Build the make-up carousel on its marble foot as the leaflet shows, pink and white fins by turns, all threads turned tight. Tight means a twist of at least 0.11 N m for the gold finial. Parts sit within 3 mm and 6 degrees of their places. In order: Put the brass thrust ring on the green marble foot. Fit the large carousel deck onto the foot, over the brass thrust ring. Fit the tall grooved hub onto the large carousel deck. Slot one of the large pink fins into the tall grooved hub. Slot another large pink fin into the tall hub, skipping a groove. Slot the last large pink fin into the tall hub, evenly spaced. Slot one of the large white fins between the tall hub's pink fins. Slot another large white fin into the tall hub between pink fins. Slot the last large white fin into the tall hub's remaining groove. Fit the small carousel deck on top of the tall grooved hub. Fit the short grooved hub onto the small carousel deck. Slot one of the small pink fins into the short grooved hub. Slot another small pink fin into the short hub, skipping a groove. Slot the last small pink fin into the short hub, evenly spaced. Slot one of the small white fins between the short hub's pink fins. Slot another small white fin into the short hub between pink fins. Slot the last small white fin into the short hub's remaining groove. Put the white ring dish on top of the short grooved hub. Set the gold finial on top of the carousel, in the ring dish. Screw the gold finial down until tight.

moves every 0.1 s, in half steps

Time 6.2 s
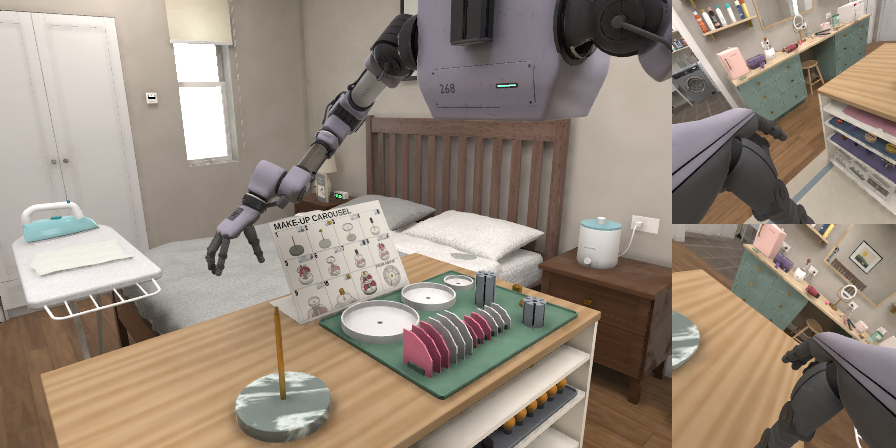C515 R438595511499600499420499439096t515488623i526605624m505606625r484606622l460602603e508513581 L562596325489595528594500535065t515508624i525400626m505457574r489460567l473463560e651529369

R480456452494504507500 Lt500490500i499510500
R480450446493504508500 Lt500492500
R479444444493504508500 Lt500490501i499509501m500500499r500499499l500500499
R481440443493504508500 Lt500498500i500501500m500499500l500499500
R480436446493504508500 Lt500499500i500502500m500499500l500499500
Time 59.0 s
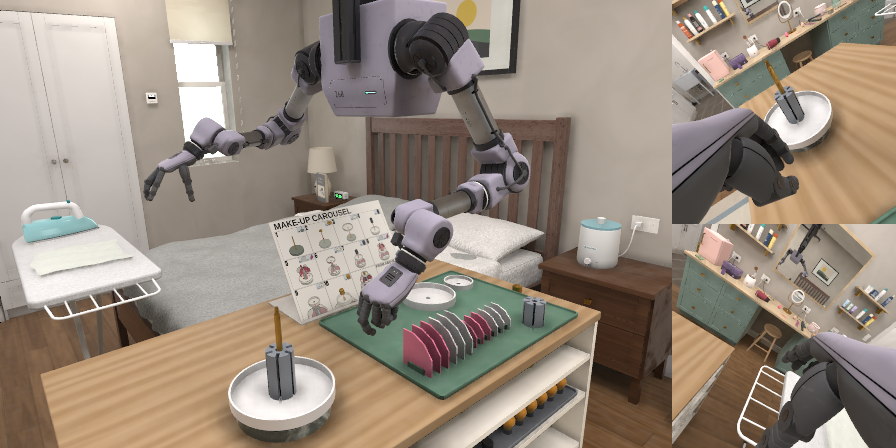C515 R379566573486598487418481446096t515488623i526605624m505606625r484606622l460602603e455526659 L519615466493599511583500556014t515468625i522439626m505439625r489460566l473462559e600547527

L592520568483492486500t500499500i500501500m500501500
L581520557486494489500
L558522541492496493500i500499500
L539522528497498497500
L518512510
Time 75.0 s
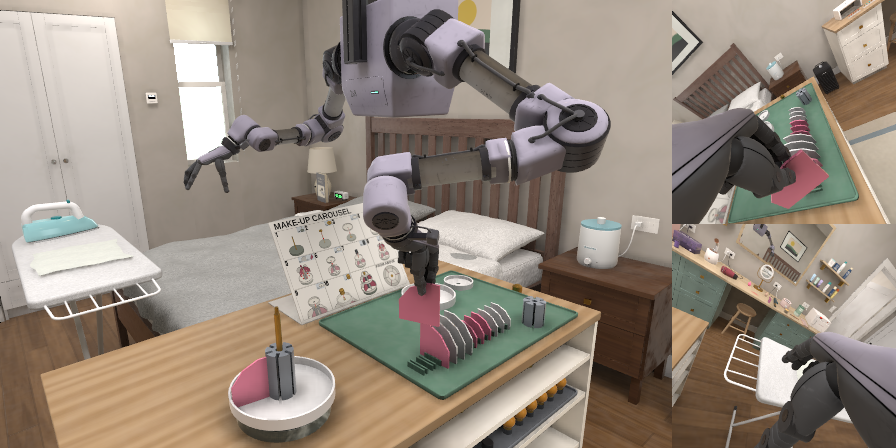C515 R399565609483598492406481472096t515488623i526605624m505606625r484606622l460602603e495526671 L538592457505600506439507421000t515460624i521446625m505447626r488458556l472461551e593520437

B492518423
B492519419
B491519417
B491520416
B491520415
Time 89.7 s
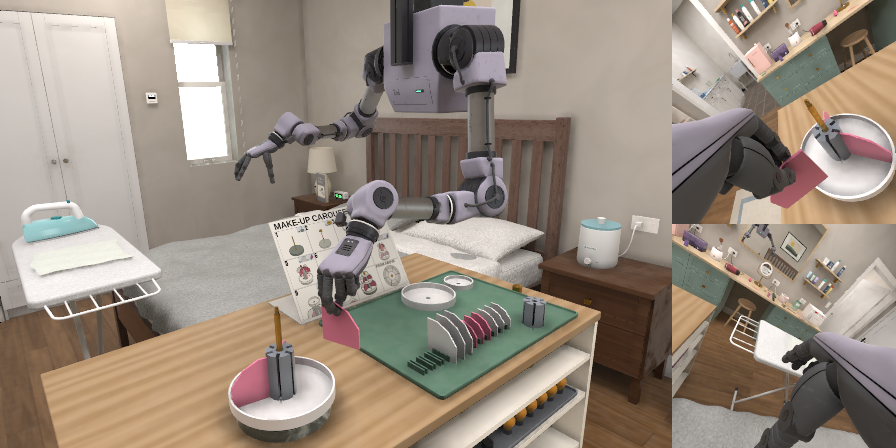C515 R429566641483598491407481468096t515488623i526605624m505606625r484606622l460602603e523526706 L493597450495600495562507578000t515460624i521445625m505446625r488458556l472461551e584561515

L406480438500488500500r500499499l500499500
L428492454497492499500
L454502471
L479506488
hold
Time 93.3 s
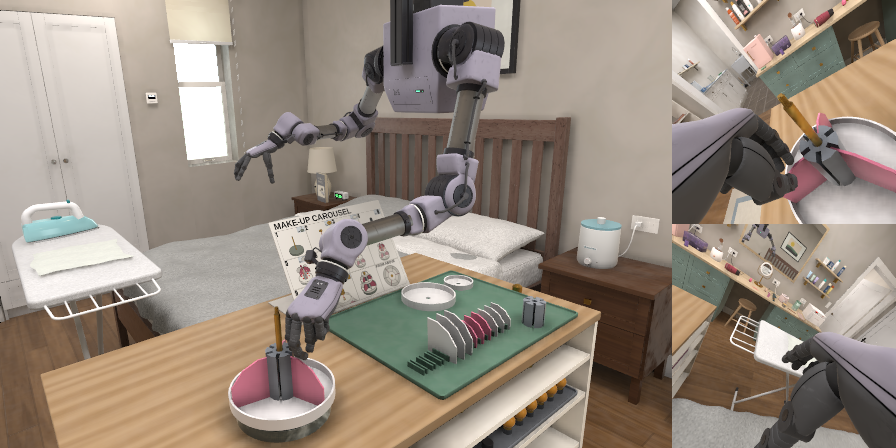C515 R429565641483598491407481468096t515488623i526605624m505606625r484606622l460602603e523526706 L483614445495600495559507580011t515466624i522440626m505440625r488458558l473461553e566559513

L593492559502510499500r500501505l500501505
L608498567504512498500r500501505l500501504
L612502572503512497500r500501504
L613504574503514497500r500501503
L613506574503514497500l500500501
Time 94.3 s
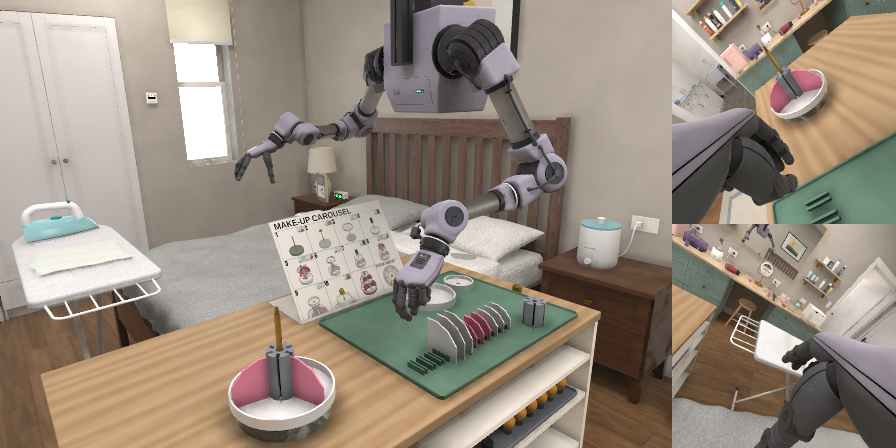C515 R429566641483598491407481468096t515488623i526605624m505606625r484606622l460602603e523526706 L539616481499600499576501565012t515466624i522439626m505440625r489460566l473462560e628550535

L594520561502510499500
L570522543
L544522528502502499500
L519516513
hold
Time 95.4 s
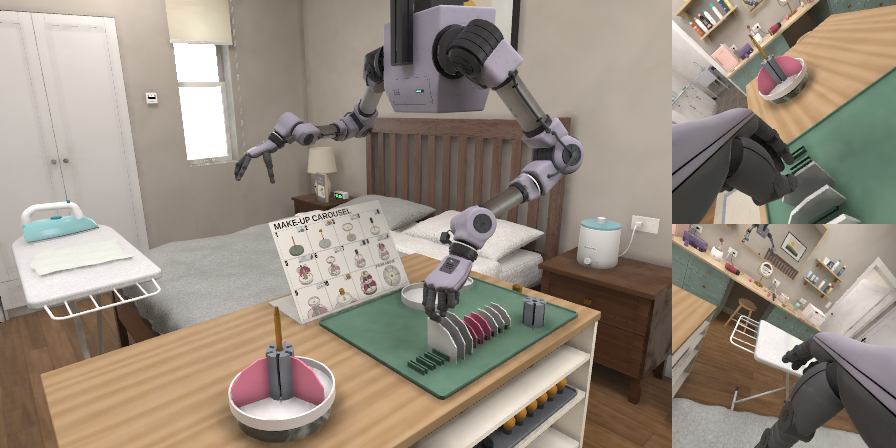C515 R429566641483598491407481468096t515488623i526605624m505606625r484606622l460602603e523526706 L555624491500600500579500561012t515466624i522439626m505440625r489460566l473462560e638542542

L497536499
L500532500
L500522500
hold
hold
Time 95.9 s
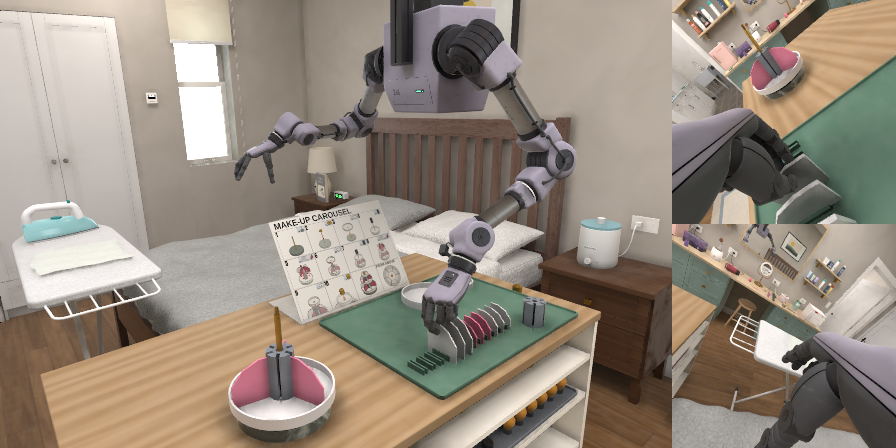C515 R429565641483598491407481468096t515488623i526605624m505606625r484606622l460602603e523526706 L554631491500600500579500561012t515466624i522439626m505440625r489460566l473462560e635544542

L500500500
hold
Lt500499500i500503500m500502500
L503500501t500495500i499506500m500505500
Li499506500m500505500
L503502503t500496500i499507499m500505500
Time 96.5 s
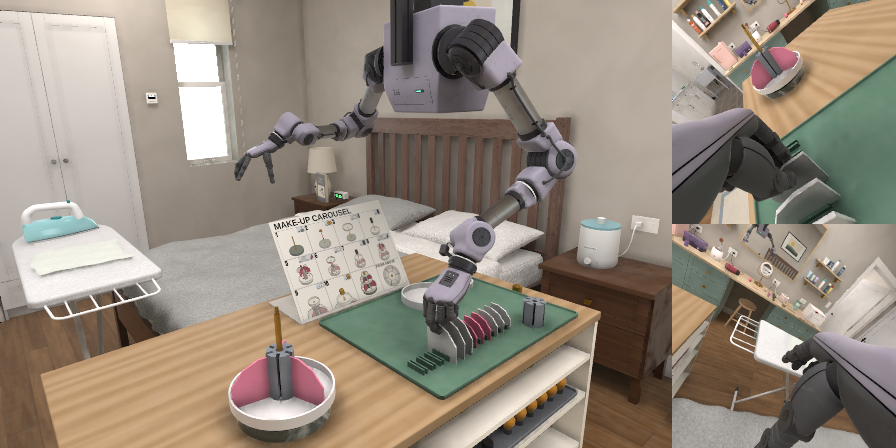C515 R429566641483598491407481468096t515488623i526605624m505606625r484606622l460602603e523526706 L555631491500600500579500561003t515462624i521445626m505444626r489460566l473462560e635544542

L503502503t500496500m500505500
L505502502497500499500t501496499i500503499m500502499
L505498502t502489496i500504498m500503497r500500498l500500498
L503480503494508507500t502483493i499508497m500506496r500500497
L500460500492512512500m500507496r500500497l500500497
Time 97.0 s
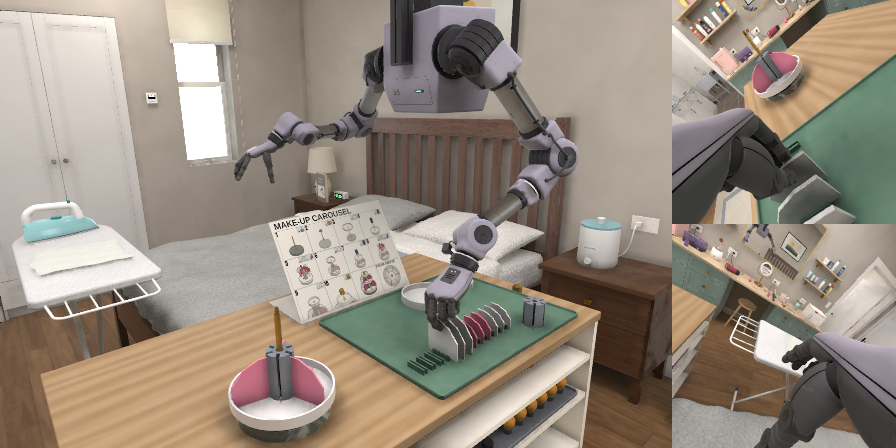C515 R428565641483598491407481468096t515488623i526605624m505606625r484606622l460602603e523526706 L555628492497600497581504558000t515460624i521446626m505446625r489460563l473462558e637543543

L488446492493506510500t502484494i499510496r500500497
L468444484497492503500r500500497l500500498
L438442471498474501500t502485494r500500497l500500498
L416440461500458500500r500499497l500500498
L400442453500444500500
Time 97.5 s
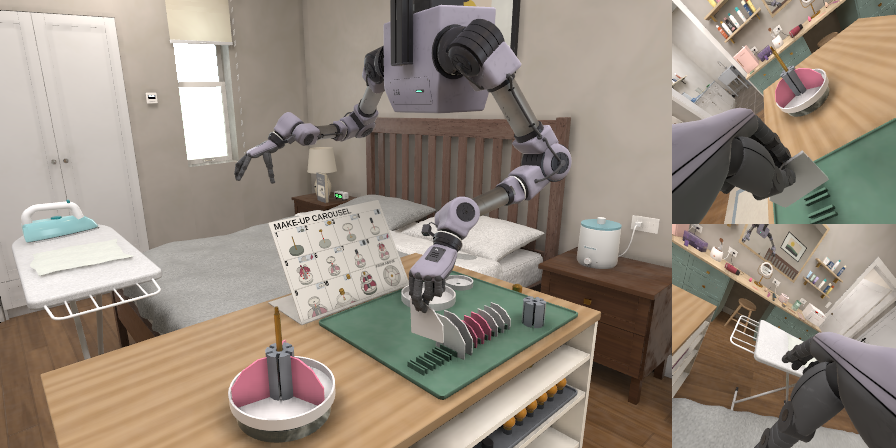C515 R429566641483598491407481468096t515488623i526605624m505606625r484606622l460602603e523526706 L542613485495600494568508573000t515460624i521446625m505446625r488459559l473462554e633546543

L390446447500436500500m500507497r500499497l500499498
L387452444500430500500
L385458445499426498500
L383462446499424498500r500499499l500499498
L383464446500426500500
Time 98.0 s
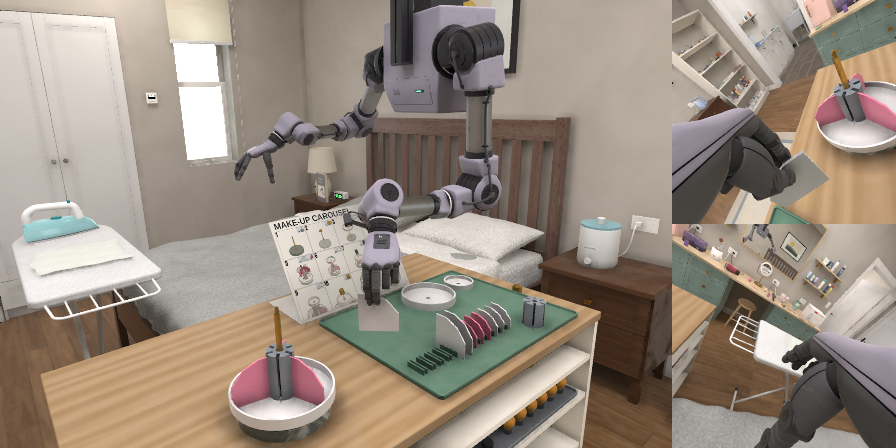C515 R428565641483598491407481468096t515488623i526605624m505606625r484606622l460602603e523526706 L513602471499600493511507599000t515460624i521447625m505446625r488458556l473461552e590562543

L384466443499430498500
L381468442499434498500
L385472445499444498500
L397478448500454500500
L425490462498472501500
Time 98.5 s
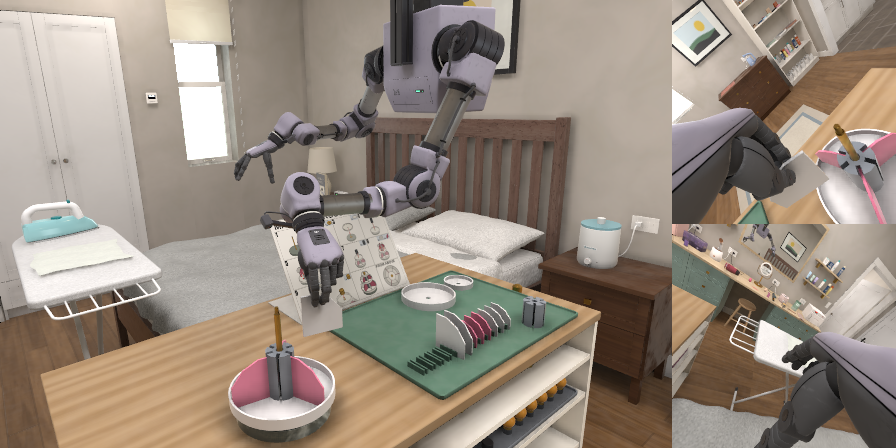C515 R428565641483598491407481468096t515488623i526605624m505606625r484606622l460602603e523526706 L485595457503600494461507592000t515460624i521447625m505446625r488457556l472461551e547555526

L449500475498488501500
L475504489
hold
hold
L501502502
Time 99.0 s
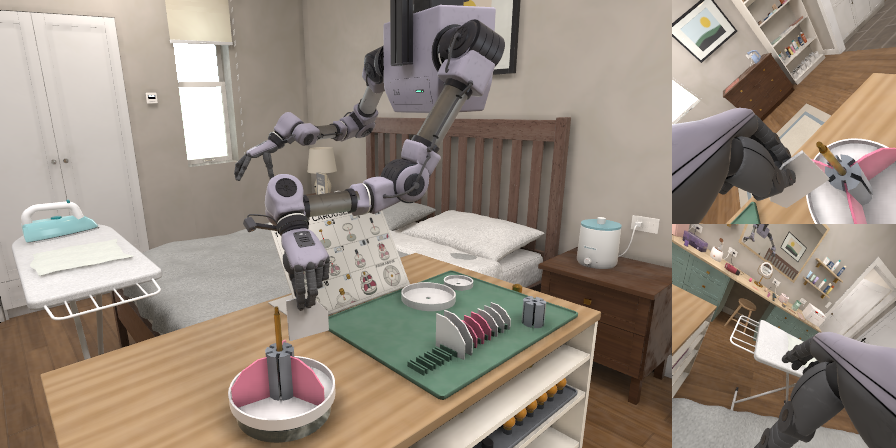C515 R429566641483598491407481468096t515488623i526605624m505606625r484606622l460602603e523526706 L480596455503600493459508591000t515460624i521447625m505446625r488457556l472461551e539550522

L500502500500500500500
L497508499498496501500
L496514500496494502500
L496518500498494501500
L497518499
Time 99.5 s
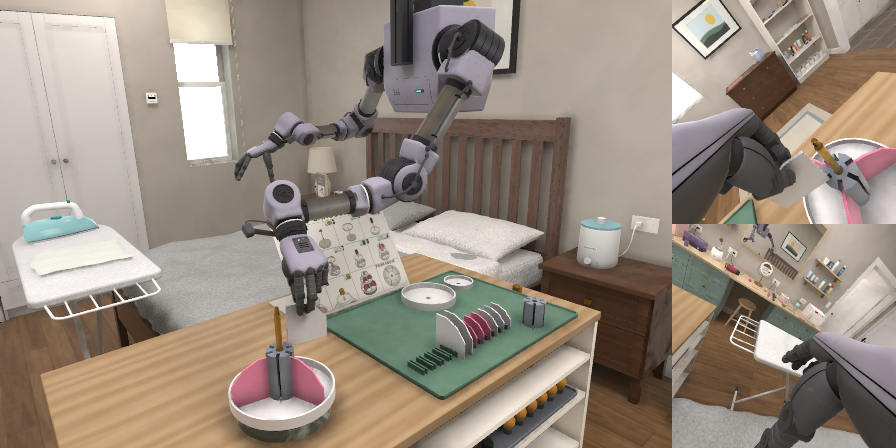C515 R429566641483598491407481468096t515488623i526605624m505606625r484606622l460602603e523526706 L479599455503600492455508589000t515460624i521447625m505446625r488457556l472461551e538550522

L499512498
hold
hold
hold
L500526500
L499556498
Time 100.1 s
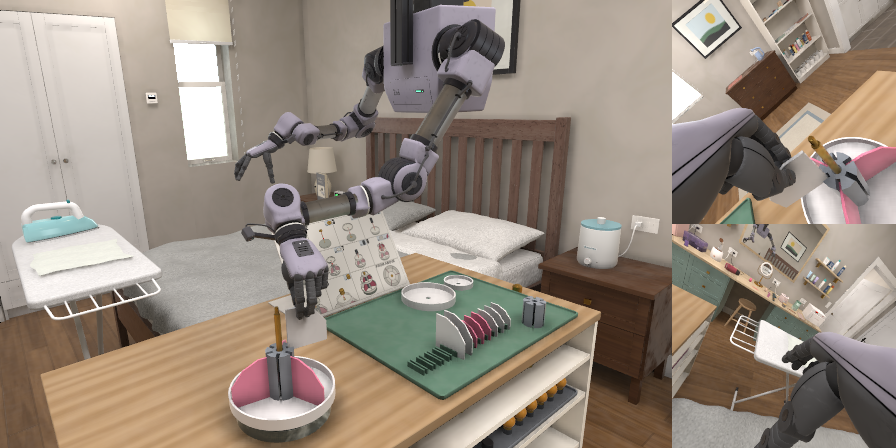C515 R429565641483598491407481468096t515488623i526605624m505606625r484606622l460602603e523526706 L479602454503600492455508589000t515460624i521447625m505446625r488457556l472461551e538549521

L499582498
L497588497502500499500
L497570499
L497546499
L500522500
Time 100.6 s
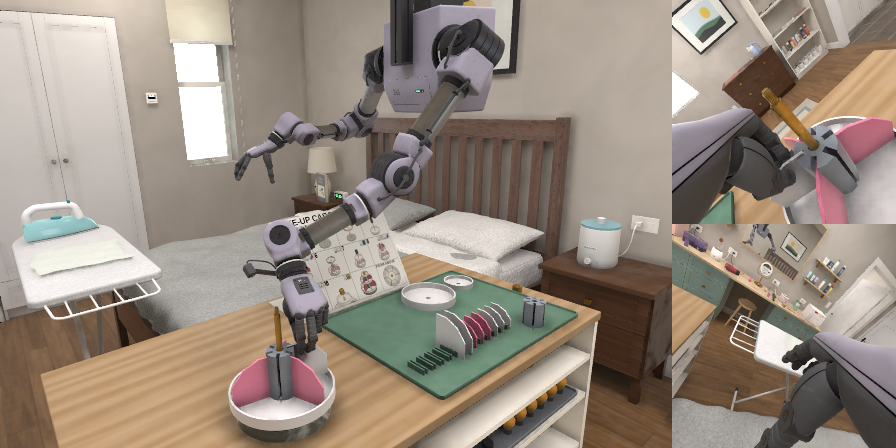C515 R429565641483598491407481468096t515488623i526605624m505606625r484606622l460602603e523526706 L479620454504600493455508589000t515460624i521447625m505446625r488457556l472461551e532545518

L500508500
hold
hold
L500502500t501488496i499507498m500505498l500499500
L500504500t500496499i500503499m500502499
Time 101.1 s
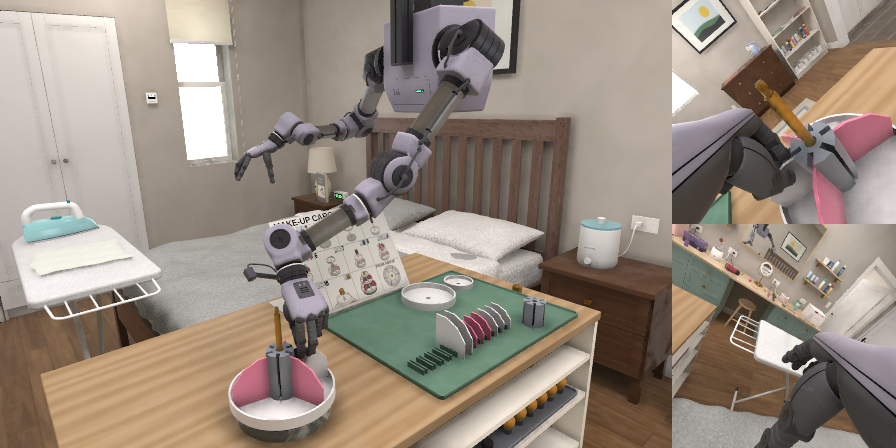C515 R429566641483598491407481468096t515488623i526605624m505606625r484606622l460602603e523526706 L479622454503600493455508589000t515460624i521446626m505446625r488457556l472460551e532545517

Lt500501500i500500499m500499500l500501500
Li500499500l500501500
Li500499500m500499500
L500496500t500501500i500499500m500499500
L500476500t500503500i500497500m500497500
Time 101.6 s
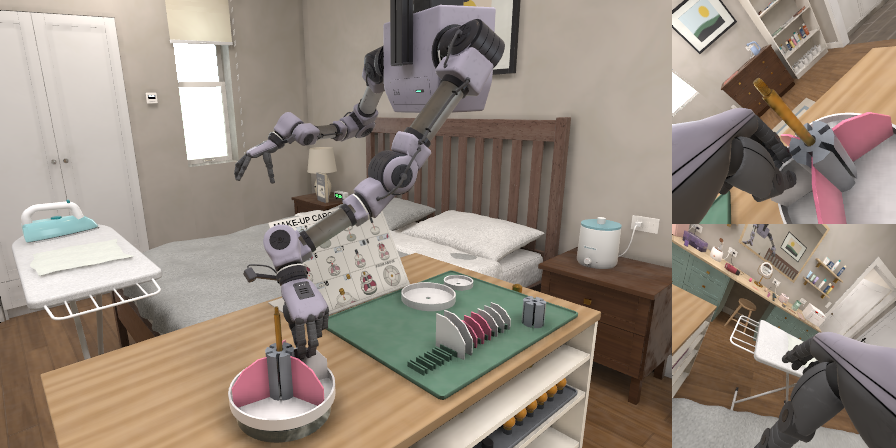C515 R429566641483598491407481468096t515488623i526605624m505606625r484606622l460602603e523526706 L479622454503600493455508589003t515463624i521444626m505444625r488457556l472461551e532544517

L503458503t500504500i500496500m500496500
L520458515500504500500i500496500r500501502l500500502
L543472531500510500500t500501500m500498500r500501505l500501505
L569488550502526499500r500501505l500501505
L588498563503542501500r500501506l500501505
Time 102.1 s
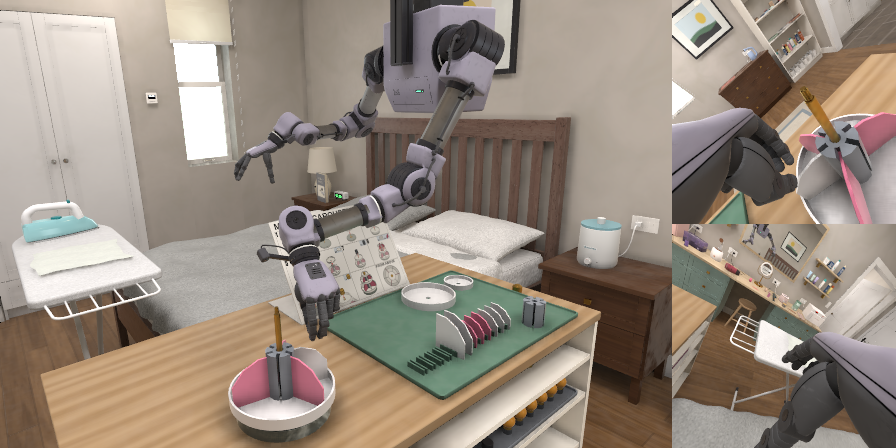C515 R428565641483598491407481468096t515488623i526605624m505606625r484606622l460602603e523526706 L486613460502600493464507593011t515466624i522440626m505440625r488459560l473462555e547555526

L605504571503558501500t500501500r500501505
L613506578504570500500r500501504l500500502
L616508581504578498500l500500501
L616508581504584498500l500500501
L615508579504586500500
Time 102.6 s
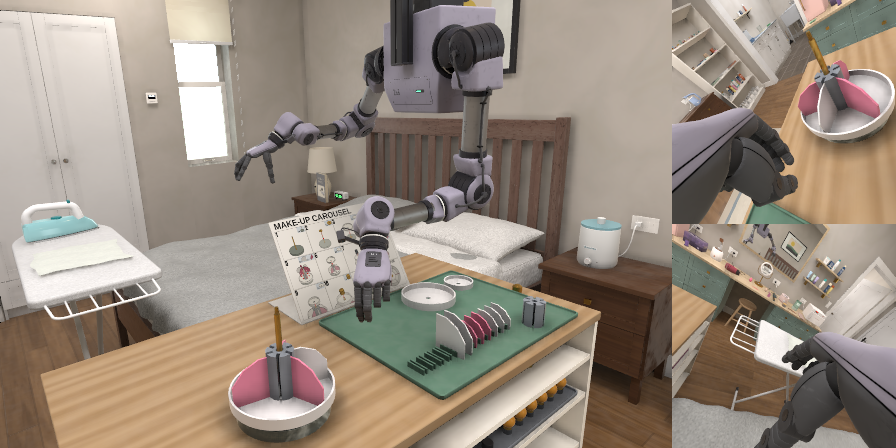C515 R429566641483598491407481468096t515488623i526605624m505606625r484606622l460602603e523526706 L515614480500600496525504597012t514467624i522440626m505440625r489460565l473462559e590561548

L615508579504588500500
L613508578502582499500
L612506581504578498500
L611506579504570498500
L604506574504560498500
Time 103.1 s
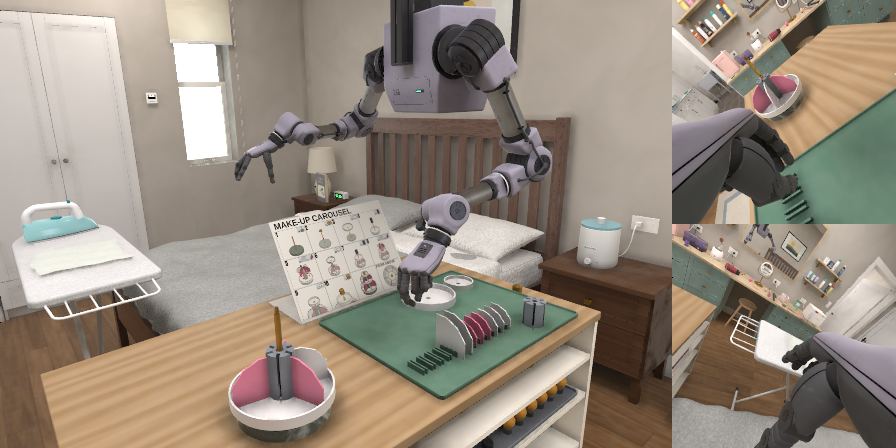C515 R429566641483598491407481468096t515488623i526605624m505606625r484606622l460602603e523526706 L544616500500600499583501556012t515467624i522440626m505440625r489460566l473462559e630545556

L588506563502542499500
L565504545503520501500
L534502526503506501500
L513502509502502499500
hold
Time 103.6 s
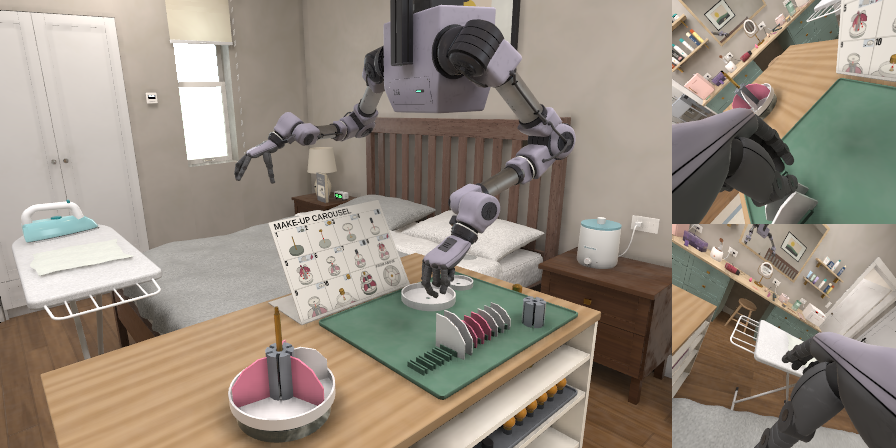C515 R429566641483598491407481468096t515488623i526605624m505606625r484606622l460602603e523526706 L558617510500600500592500539012t515467624i522440626m505440625r489460566l473462559e642534559

hold
L500500500
B505501508
B515503524
B526505543
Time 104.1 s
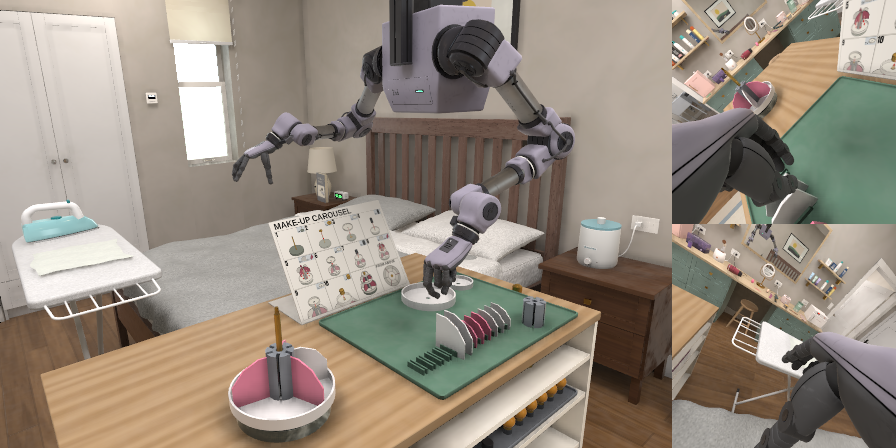C515 R426566636484598491408481466096t515488623i526605624m505606625r484606622l460602603e518526703 L559617509500600500591500542012t515467624i522440626m505440625r489460566l473462559e641534559

B534507555
B538508562
B536507558
B529505547
B517503528
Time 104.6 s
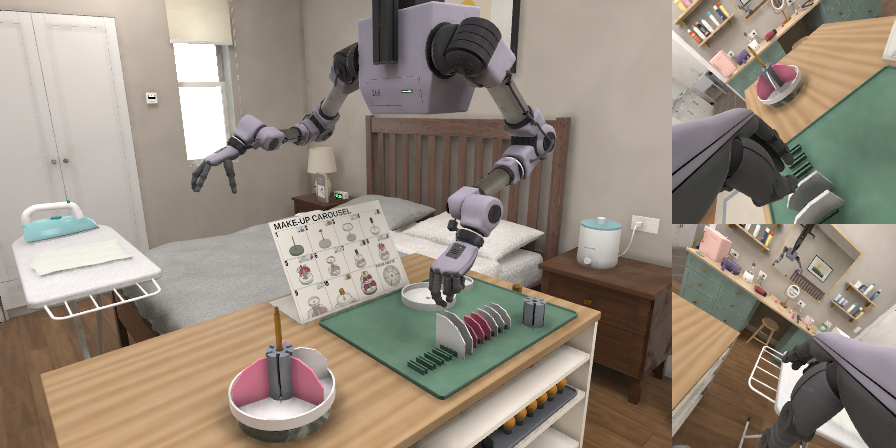C515 R404565595485598488416481448096t515488623i526605624m505606625r484606622l460602603e482526680 L560617497500600500581500559012t515467624i522440626m505440625r489460566l473462559e631534563

hold
hold
hold
hold
hold
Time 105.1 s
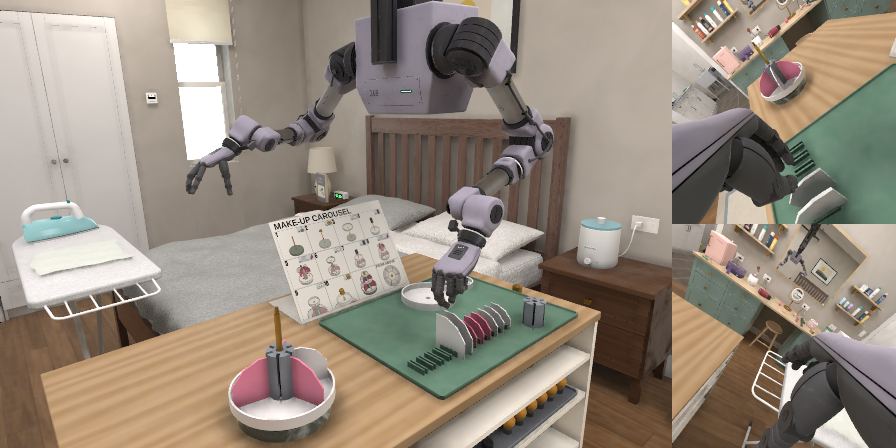C515 R403565592486598487417481447096t515488623i526605624m505606625r484606622l460602603e479526677 L561617496500600500580500560012t515467624i522440626m505440625r489460566l473462559e630534563

hold
L500522500
L497542499
L497552499500498500500
L500550500
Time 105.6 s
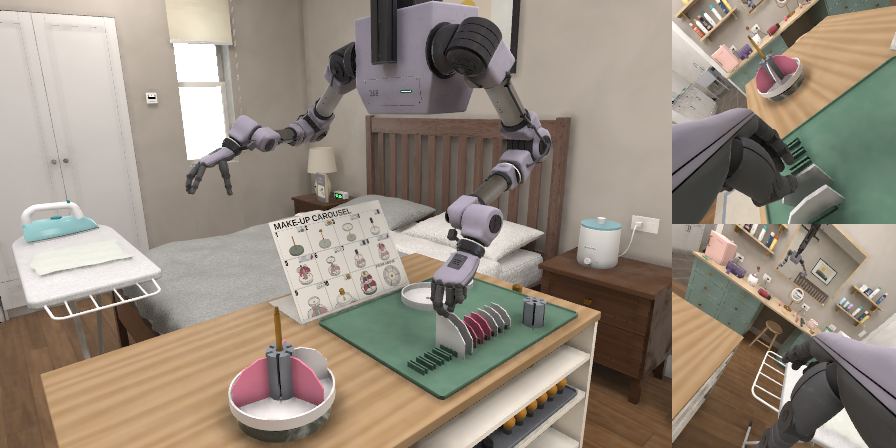C515 R403565592486598487417481447096t515488623i526605624m505606625r484606622l460602603e479526677 L560624496500600500580500561012t515467624i522440626m505440625r489460566l473462559e628537562

L500542500
L500532500
L500518500
hold
hold
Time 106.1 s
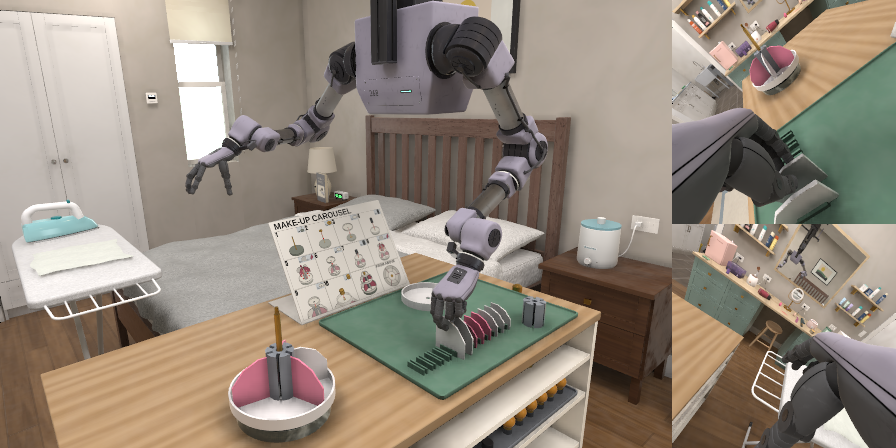C515 R403566592486598487417481447096t515488623i526605624m505606625r484606622l460602603e479526677 L560631496500600500579500561012t515467624i522440626m505440625r489460566l473462559e626539560

hold
Lt500497500i500504500m500504500
Lt500496500i499506500m500505500
Lt500496501i499506500m500505500
Lt500496500i499506499m500506499
Lt500495500m500505500
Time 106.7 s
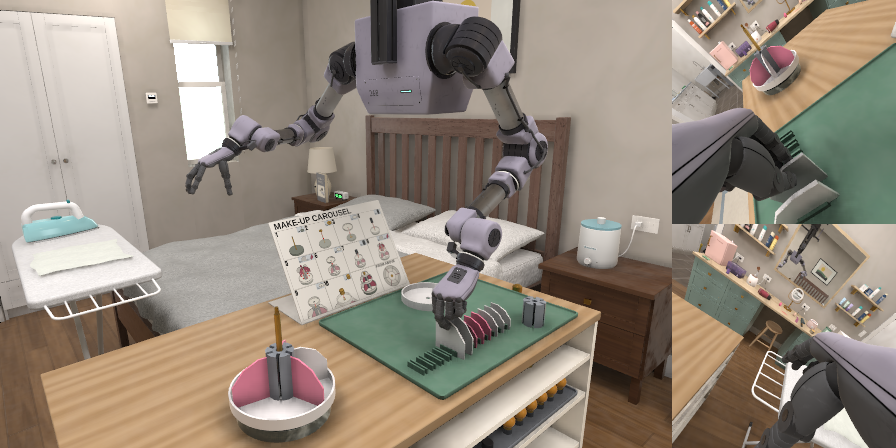C515 R403566592486598487417481447096t515488623i526605624m505606625r484606622l460602603e479526677 L560631496500600500579500561002t514463625i521446626m505446625r489460566l473462559e626539561

Lt501496498m500501499
Lt502489496i500505498m500503498r500500499l500500499
Lt502483494i499508497m500506496r500500497l500500497
Lt502482494i499509497m500508496
Lr500500497l500500498
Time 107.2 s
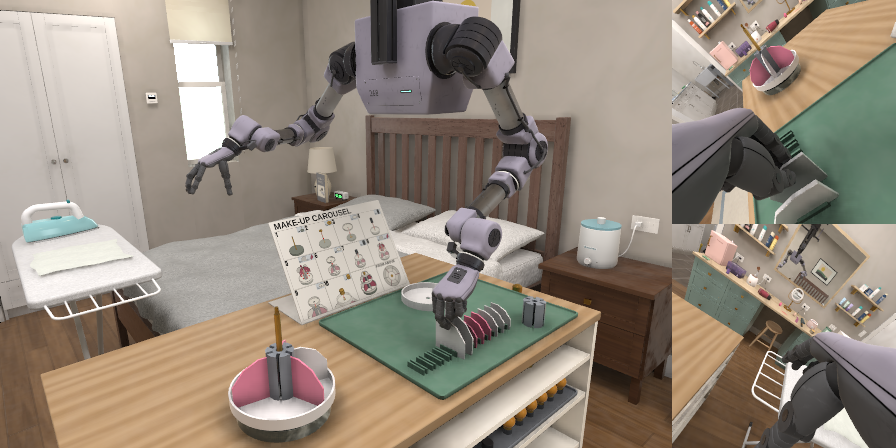C515 R403566592486598487417481447096t515488623i526605624m505606625r484606622l460602603e479526677 L560631496500600500579500561000t515461624i521447626m505447625r489460563l473462557e626539561

Li499510496r500500497l500500498
Ll500500498
L502488499497504503500r500500497l500500498
L503466501493512510500
L497450497492514510500r500499497l500499498
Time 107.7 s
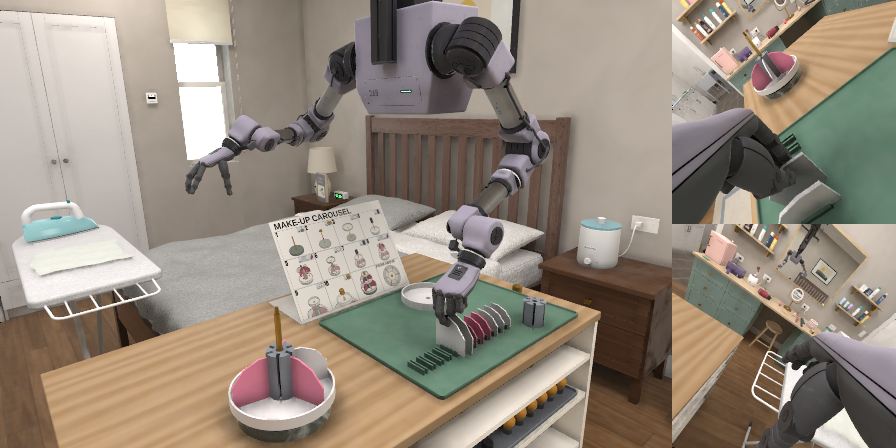C515 R403565592486598487417481447096t515488623i526605624m505606625r484606622l460602603e479526677 L561628496497600498581504558000t514461624i521447626m505447625r489460559l473462554e628537560

L483446488494510507500
L462444474499508503500
L439444458501512502500r500499499l500499498
L418446441500516500500
L405452431500520500500
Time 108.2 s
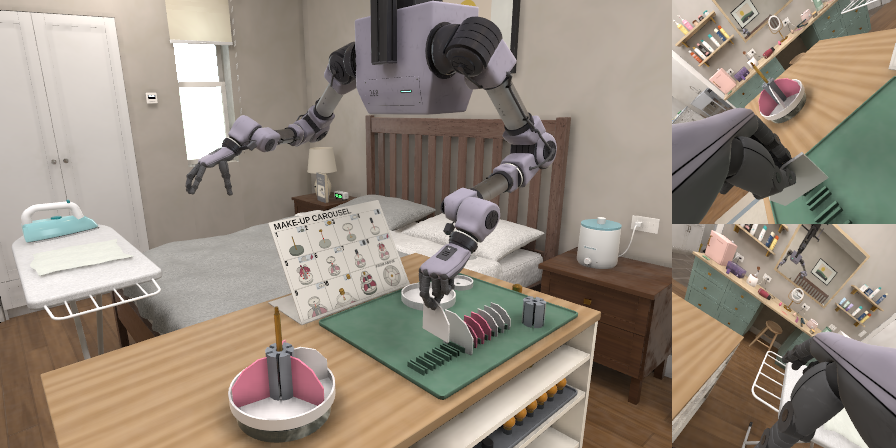C515 R403566592486598487417481447096t515488623i526605624m505606625r484606622l460602603e479526677 L549613488494600496587508548000t514461624i521447626m505447625r488458556l472461551e628541554

L396458426500524500500
L394462427500526500500
L394466427500526500500
L393470424500528500500
L393472424500528500500
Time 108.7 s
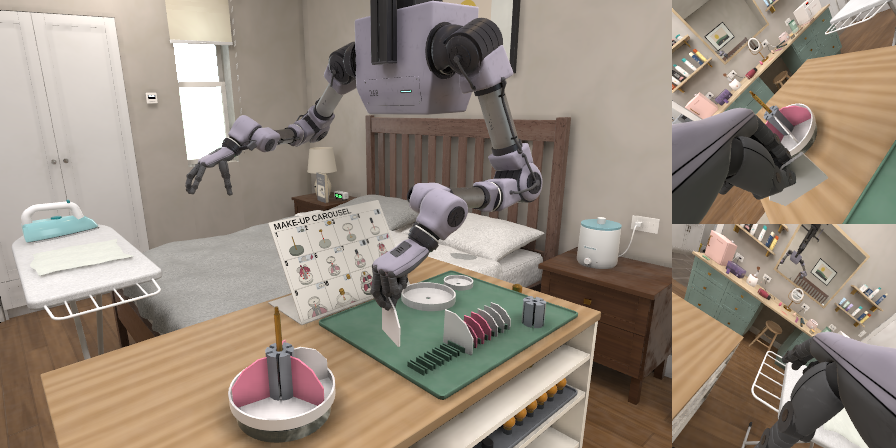C515 R403566592486598487417481447096t515488623i526605624m505606625r484606622l460602603e479526677 L521604469493600497596507527000t514461624i521447626m505447625r488458556l472460551e608557528

L392474426500528500500
L393476430501526502500
L392476428501526502500
L391476425500524500500
L391476429500522500500
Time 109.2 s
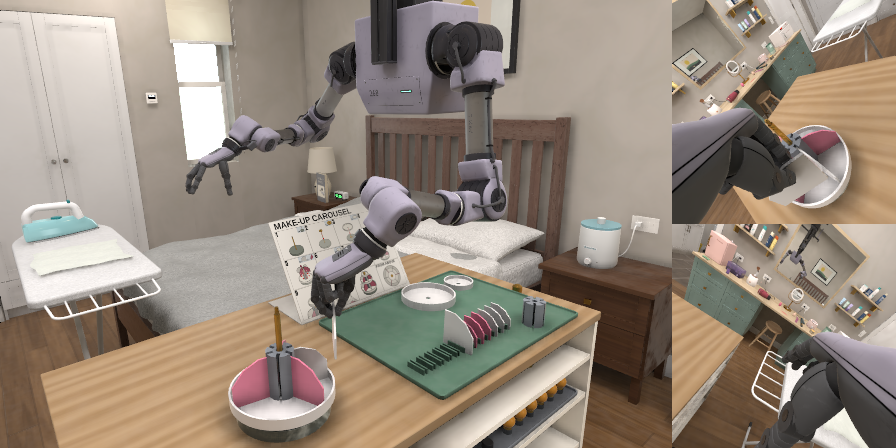C515 R403566592486598487417481447096t515488623i526605624m505606625r484606622l460602603e479526677 L492598449493600500600507503000t514461624i521447626m505447625r488458556l472460551e577560504

L396480435500520500500
L403484441498516501500
L422492454498510501500
L443502471
L469508485
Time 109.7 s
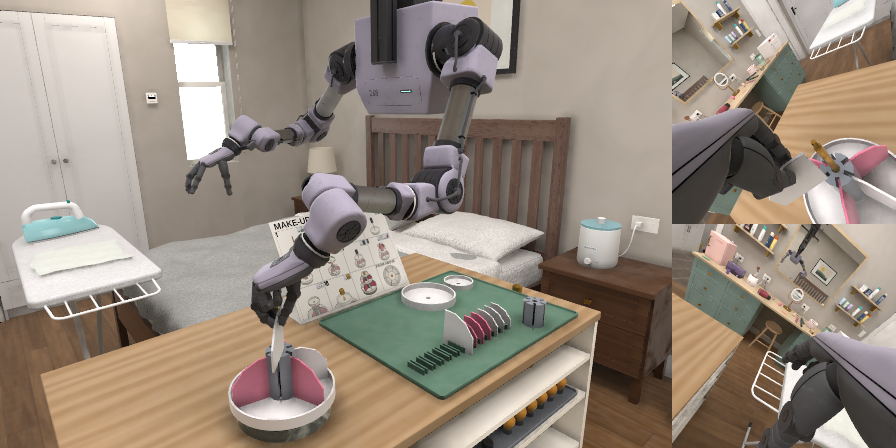C515 R403565592486598487417481447096t515488623i526605624m505606625r484606622l460602603e479526677 L469595436493600501599507490000t514461624i521447626m505447625r488458556l472460551e551550490

hold
L497502499498500501500
hold
hold
L499502503501496497500
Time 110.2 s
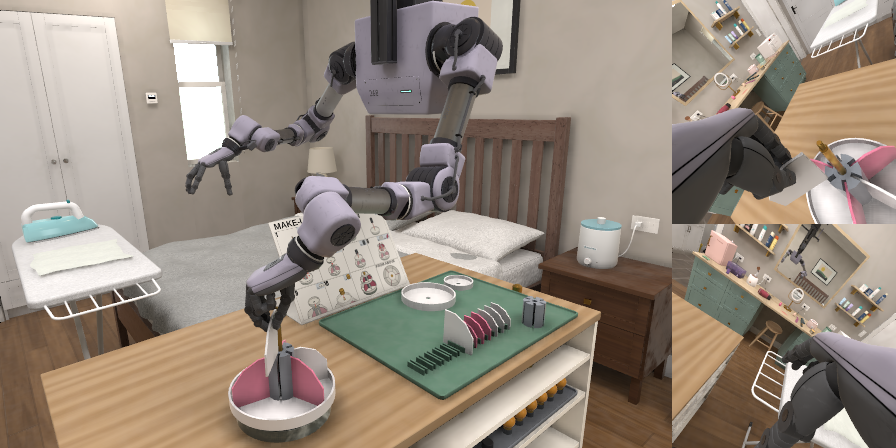C515 R403566592486598487417481447096t515488623i526605624m505606625r484606622l460602603e479526677 L468596435493600500599507490000t514461624i521447626m505447625r488458556l472460551e549550490

L500504504505490496500
L500506504505490496500
L501510502
L501516502
L501518502
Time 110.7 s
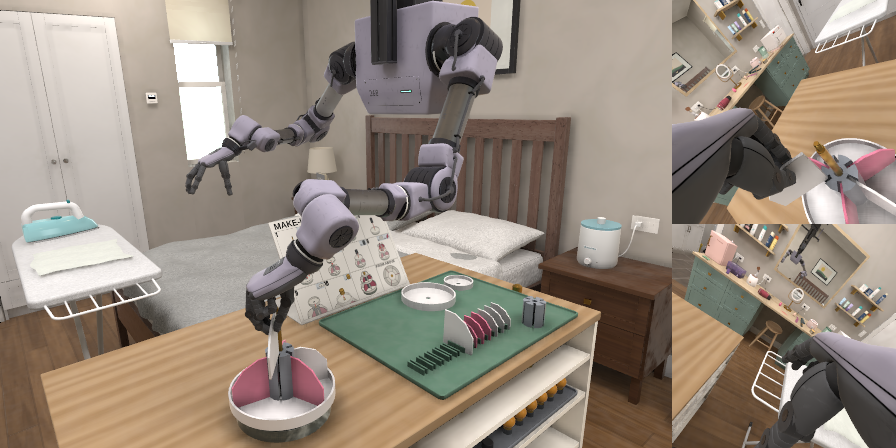C515 R403566592486598487417481447096t515488623i526605624m505606625r484606622l460602603e479526677 L468598436495600502600505496000t514461624i521447626m505447625r488458556l472460551e548550491

L500514500
hold
hold
L500498500
L500504500
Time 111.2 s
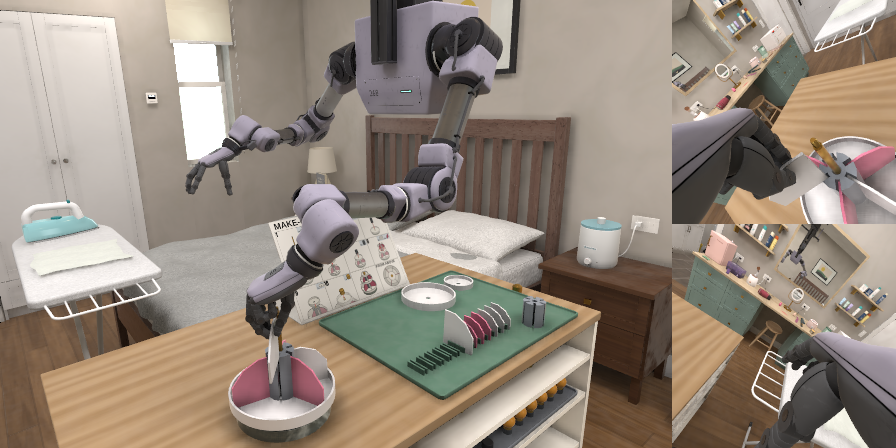C515 R403566592486598487417481447096t515488623i526605624m505606625r484606622l460602603e479526677 L468600436495600502600505496000t514461624i521447626m505447625r488458556l472460551e548550491

L501528502
L499556503499498498500
L500578504
L500586504500498500500
L502574504
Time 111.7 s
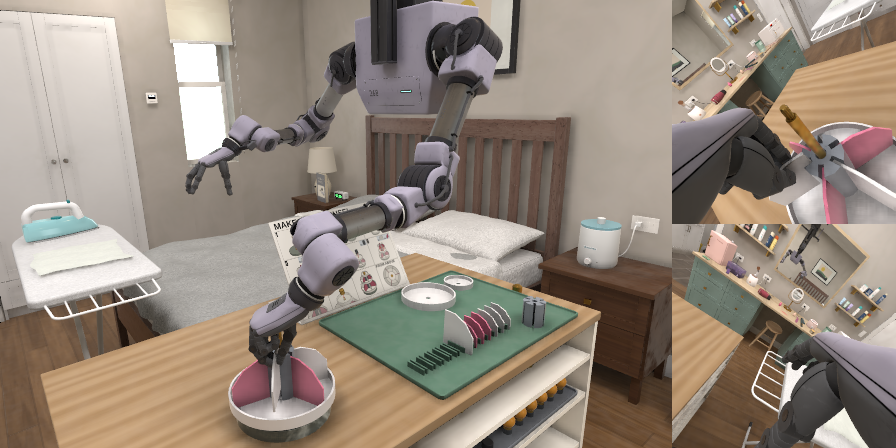C515 R403566592486598487417481447096t515488623i526605624m505606625r484606622l460602603e479526677 L468617437496600503600504497000t514461624i521447626m505447625r488458556l472460551e546549491

L501550502
L498524501
hold
hold
hold
L500502500t501492497i500505498m500504498
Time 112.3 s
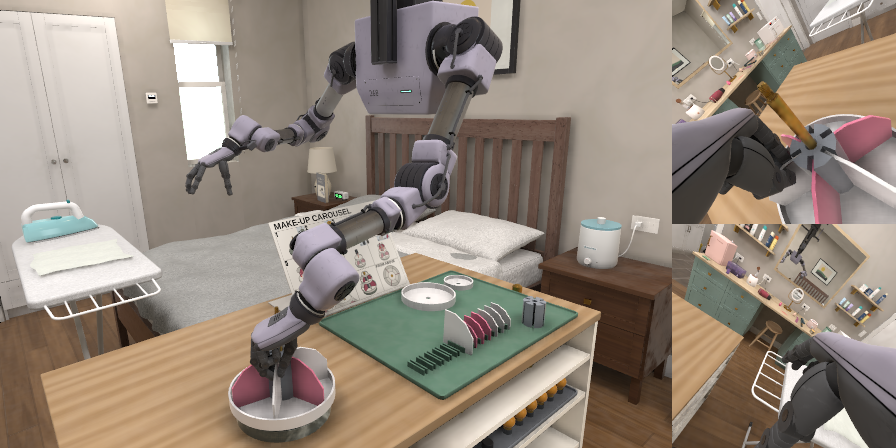C515 R403566592486598487417481447096t515488623i526605624m505606625r484606622l460602603e479526677 L468622437496600502600504497000t514461624i521447626m505447625r488458556l472460551e544547490

L500504500t500501500i500501500m500501500
L500504500i500499500m500499500
hold
Lt500500499i500499500m500498500
L500496500t500501500i500499500
L500478500t500505500i501494500m500495500
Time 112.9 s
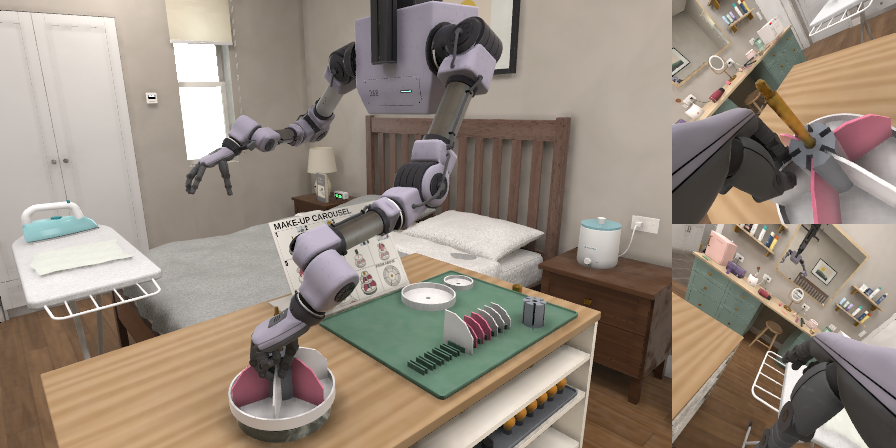C515 R403566592486598487417481447096t515488623i526605624m505606625r484606622l460602603e479526677 L468622437496600502600504497003t514463624i521445626m505445625r488458556l472460551e544547490

L504458500i501493499m500495500r500501505l500501504
L528458503500498500500t500502500i500495500r500502506l500501505
L555470506r500502506l500501505
L592484513501492497500t501499500r500501505l500501504
L616492518501486497500l500501504
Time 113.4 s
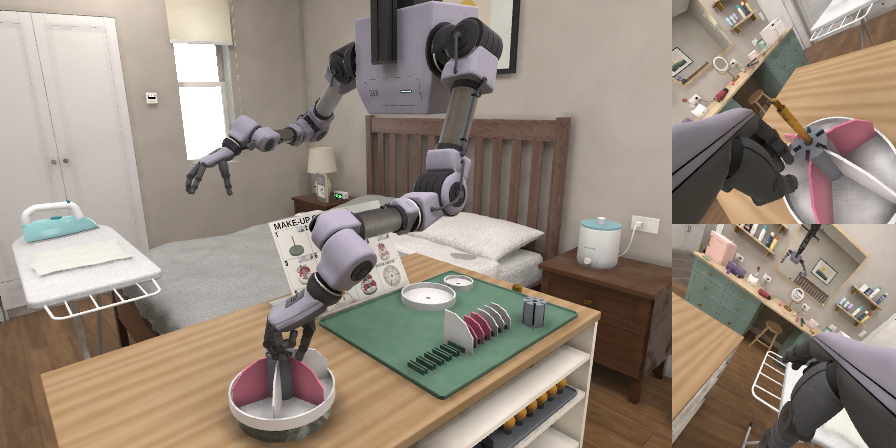C515 R403565592486598487417481447096t515488623i526605624m505606625r484606622l460602603e479526677 L478613438496600502600504500012t515467624i522439626m505440625r489460564l473462557e557554494

L631498526500480500500
L633500532500478500500r500499501
L635502540501476497500
L628504545501474497500r500500501
L626506555501472497500
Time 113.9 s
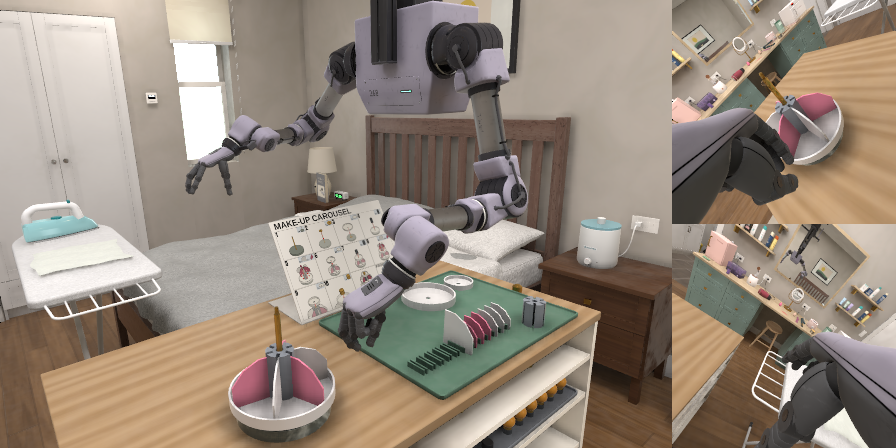C515 R403565592486598487417481447096t515488623i526605624m505606625r484606622l460602603e479525677 L512613447497600501598503520012t515467624i522439626m505440625r489460566l473463560e595559506

L622506565499472498500
L615506573500474500500
L609508580502474499500
L602510590501474497500
L595512597499474498500
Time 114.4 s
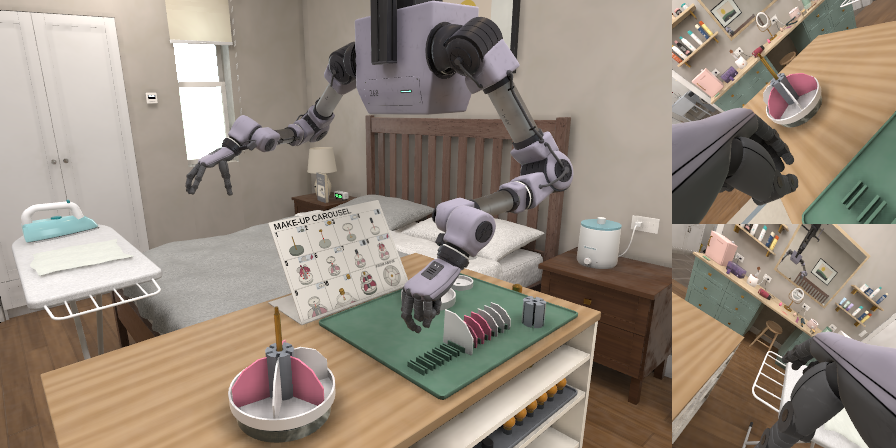C515 R403566592486598487417481447096t515488623i526605624m505606625r484606622l460602603e479526677 L542614466499600500590501543012t515467624i522439626m505440625r489460566l473463560e626548526

L588514605499474498500
L582514608501478497500
L573518607501482497500
L563520599500484500500
L543522575500490500500
